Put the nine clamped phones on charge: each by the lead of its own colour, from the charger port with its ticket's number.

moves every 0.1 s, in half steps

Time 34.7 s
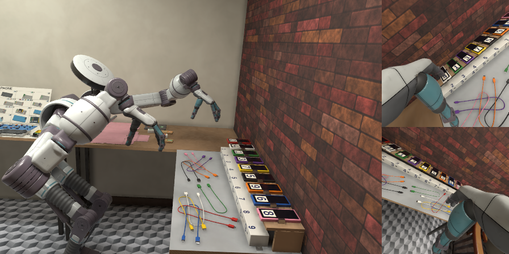C516 R461601542501600500599499485119t521486652i530630654m506630655e369617484 L531603671499600500401499515119t522514652i530370654m506370654e466596773

hold
Ri499500500m500498500
Ri497500500m500476498
Ri494500500m501446482
Ri493500499m502433454
Rm502450448
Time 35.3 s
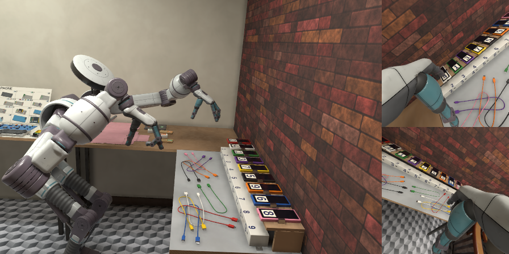C516 R461601542501600500599499485096t521486652i524628653m506577636e369617484 L531603671499600500401499515119t522514652i530370654m506370654e466596773

Rm502478462
Rm501494484
Rm501498492
Rm500499494
Li499500500m500502500
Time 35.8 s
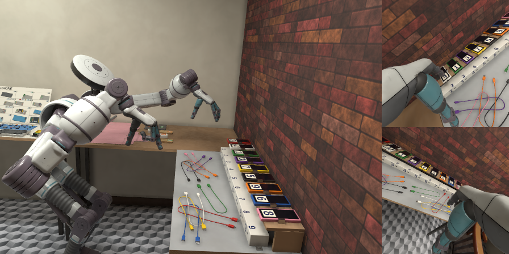C516 R461601542501600500599499485083t521486652i522625654m509554595e369617484 L531603672499600500401499515119t522514652i530370654m506370654e466596773

Li497500500m500524498
Li494500500m500554482
Li493500499m502567454
Lm503550448
Lm502522462
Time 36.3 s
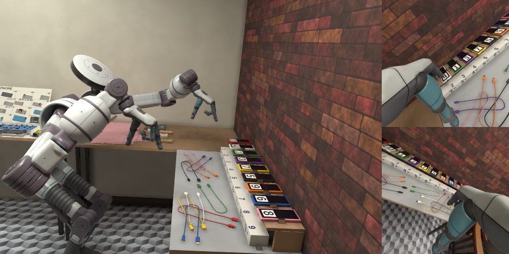C516 R461601542501600500599499485083t521486652i522625654m508554593e369617484 L531603672499600500401499515087t522514652i523373654m507440614e466596773

hold
Lm500502492
Lm500501494
R500496500 L500496500
R498486500e494484500 L500486500e508510492
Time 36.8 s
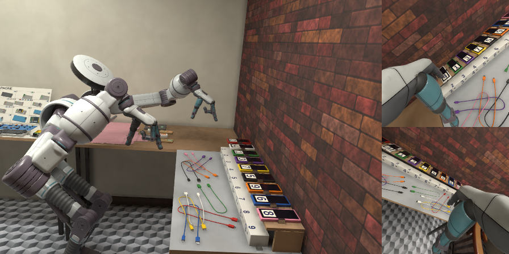C516 R461600542501600500599499485083t521486652i522625654m508554593e369617484 L531602672499600500401499515083t522514652i522375654m508446593e466596773

R498474500e490468499 L498474500e507512484
R498464500e490458501 L498464500e505500482
R498456500e492452500 L498454500e503486484
R500448500500500498500e498450502 L500448500e505480482
R500444500e508456504 L500444500e505480480
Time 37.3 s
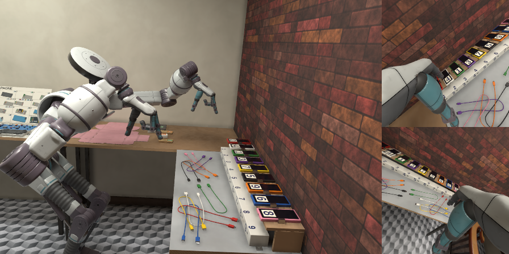C516 R461588542502600500599498485083t521486652i522625654m508554593e367606484 L530590672499600500401499515083t522514652i522375654m508446593e468594768

R500450500e504458502 L500450500500500498500e503476484
R502460500e500460502 L500460500e501476490
R500468500e498466502 L500470500e500478492
R500464500e498464502 L500464500e499474490
R500458500e498460502 L500458500e501472488
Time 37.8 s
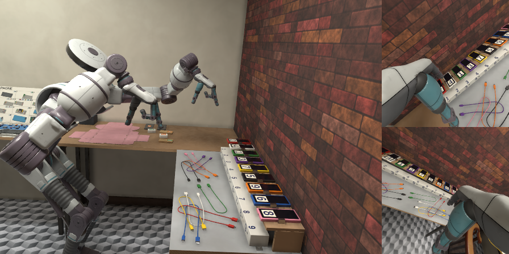C516 R461577542502600500599498485083t521486652i522625654m508554593e368595485 L530578672500600500401500515083t522514652i522375654m508446593e468588765

R500460500e498460502 L500460500e499472488
R500458500e498458502 L500458500e499468488
R500456500e498454502 L500456500e499466488
R500454500e498454502 L500454500e499466488
R500454500e498454502 L500456500e499468488
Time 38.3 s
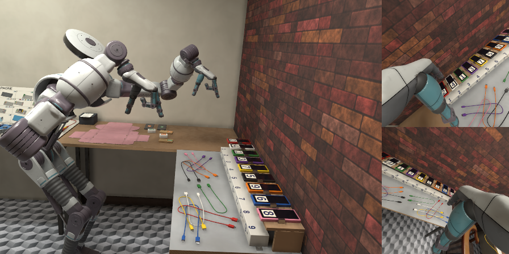C516 R461565542502600500599498485083t521486652i522625654m508554593e368584485 L530566672500600500401500515083t522514652i522375654m508446593e468579762

R500458500e494456500 L500458500e497468488
R500458500e494454502 L500460500e497470488
R500456500e494452502 L500456500e497468486
R500462500e490454501 L502462500e497472486
R502474500e486460501 L502474500e495482486
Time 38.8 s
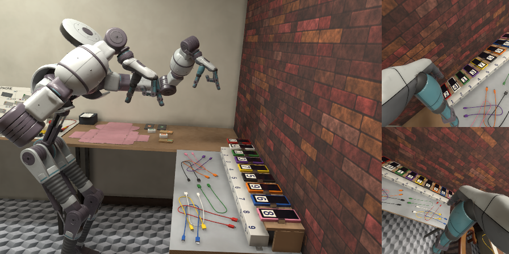C516 R461554542502600500599498485083t521486652i522625654m508554593e366571486 L530556672500600500401500515083t522514652i522375654m508446593e467571759

R502486498e486468501 L502488500502500502500e495494486
R502496498500500502500e490484501 L502498500e497504490
L502508498e502510492
hold
hold
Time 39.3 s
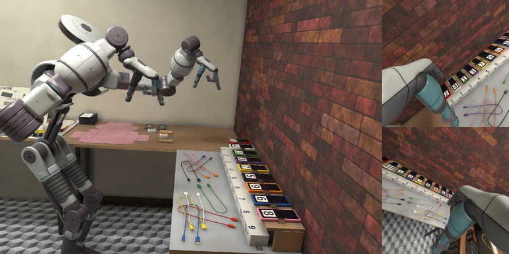C516 R462553541500600500599500485083t521486652i522625654m508554593e365568486 L531556671499600501401499515083t522514652i522375654m508446593e467572757

hold
R498498500
hold
hold
R498500498500500502500e494490498
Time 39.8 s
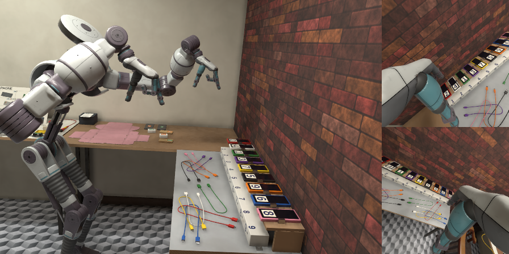C516 R461553541501600500599499485083t521486652i522625654m508554593e365567486 L531555671499600501401499515083t522514652i522375654m508446593e467571757

R494500496500500504500e488482497
R492498496500500504500e484480495
R490500495500500504500e480478495
R488500493500500506500e480478495
R485502489502502508500e476476495
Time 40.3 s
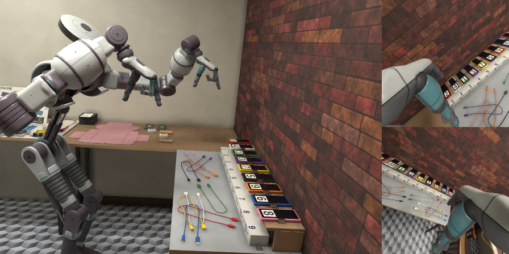C516 R459554540495600500599505485083t521486652i522625654m508554593e361562485 L531555671499600501401499515083t522514652i522375654m508446593e467571757

R483504487503502510500e474472495
R481502485505502510500e466472494
R477504481505502510500e466476496
R475504479507504510500e462476496
R473508477509506510500e456478496
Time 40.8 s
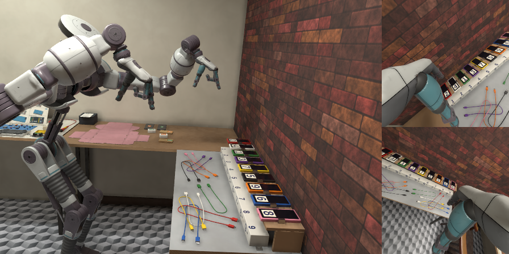C516 R453555536486599505597515483083t521486652i522625654m508554593e352555484 L531555671499600501401499515083t522514652i522375654m508446593e467571757

R471510476509506510500e454480497
R468510474511506509500e452484497
R466510472513506509500e450490501
R464512472515508509500e450494501
R465514474517508509500
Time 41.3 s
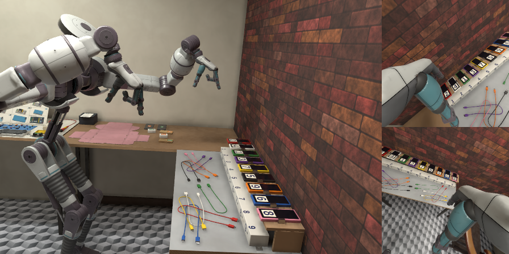C516 R443558529478596517594526479083t521486652i522625654m508554593e338552483 L531555671499600501401499515083t522514652i522375654m508446593e467571757

R465516474516508507500
R467514476516508507500e448504505
R469514478518508507500e452506505
R469516480518508505500e458518504 Le502502498
R471514482518506503500e462520502
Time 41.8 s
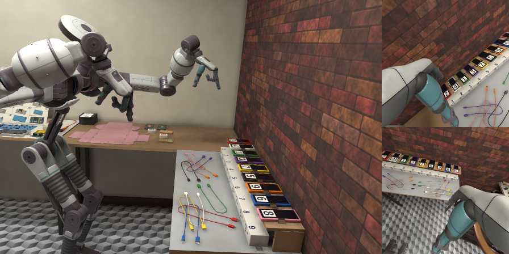C516 R436561524474592531592533478083t521486652i522625654m508554593e326552484 L531555671499600501401499515083t522514652i522375654m508446593e467572756

R469520484520508505500e458526504
R467528482524508505500e454532507
R469524484524508503500e458532508 Le500502498
R477516487518506501500e470522506
R486512493512502501500e478512505
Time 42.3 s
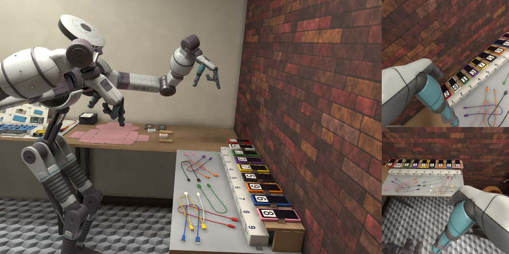C516 R428566521474584549589540479083t521486652i522625654m508554593e316558486 L530555671499600501401499515083t522514652i522375654m508446593e467572756

R490512497510502503500e486514503 Le500502498
R494506498508502502500e490512503
R496504498
R496506498502502500500
hold
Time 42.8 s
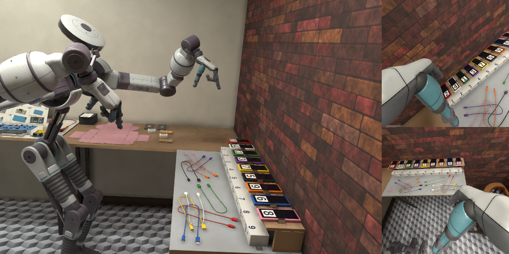C516 R427567521475581553589541480083t521486652i522625654m508554593e313561487 L531555671499600501401499515083t522514652i522375654m508446593e467572756

hold
hold
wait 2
L502498500500502498500e496494508
L506498500502504494500
L508498500502506492500
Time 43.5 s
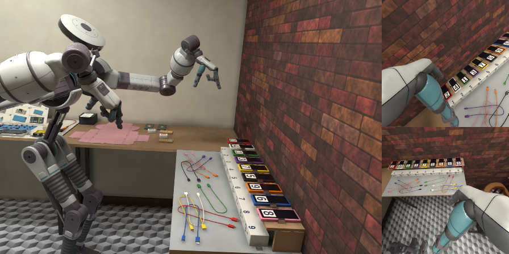C516 R427567521475581553589541479083t521486652i522625654m508554593e313560487 L531555672501600501401501516083t522514652i522375654m508446593e467571757

L510500497501508490500
L514496495503510486500e495498514
L516496495505512482500e493494518
L518496497507512480500e491496521
L520494497509514477500e489498521
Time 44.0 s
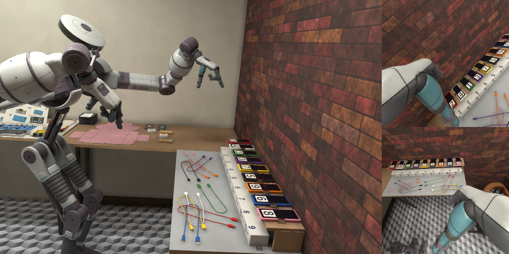C516 R427567521475581553589541479083t521486652i522625654m508554593e313561487 L535554671513599504404512525083t522514652i522375654m508446593e465570761

L520492495511518473500e487498525
R500500500 L520490495512520471500e486498529
L520492495514522469500e486500529
L518486493516524467500e484498531
L518486493518526465500e482498533
